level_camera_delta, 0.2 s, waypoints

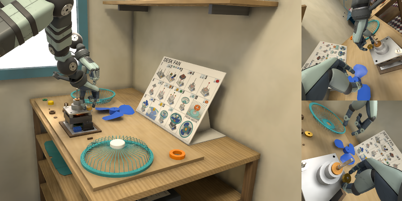R -230 366 1074, 0 100 0, 67 0 74, 17, tips 12 19 104, 13 60 106, 5 37 62, -9 34 55. L -253 309 1213, 0 100 0, -86 0 51, 16, tips 13 -20 105, 13 -59 106, 5 -37 62, -8 -34 55. Base. Camera 469, 1 30 96, 100 -4 0

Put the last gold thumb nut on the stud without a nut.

R554468489500499500501t500500500i499500500m500500500r500500499 L452545519500528500505t500504500i500496500m500500499r500500499 B500500500
